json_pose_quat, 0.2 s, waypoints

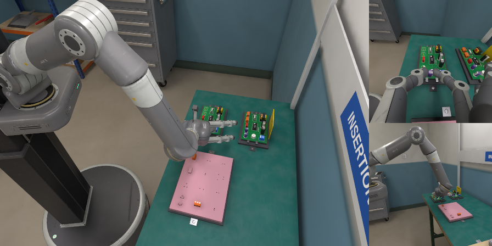R 639 -9 88, 36 77 -53, 92 -40 5, 7, tips 0 -17 176, 30 123 158, 0 14 178, -30 122 159. Camera 539 -675 811, 2 69 -73, 100 -8 -4
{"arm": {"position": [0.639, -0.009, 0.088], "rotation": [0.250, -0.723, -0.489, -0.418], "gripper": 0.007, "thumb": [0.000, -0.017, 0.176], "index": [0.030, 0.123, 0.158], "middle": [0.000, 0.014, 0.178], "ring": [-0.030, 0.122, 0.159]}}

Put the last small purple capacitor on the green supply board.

{"arm": {"position": [0.641, 0.033, 0.075], "rotation": [0.285, -0.680, -0.549, -0.395], "gripper": 0.000, "thumb": [0.000, -0.007, 0.172], "middle": [0.000, -0.001, 0.172]}}
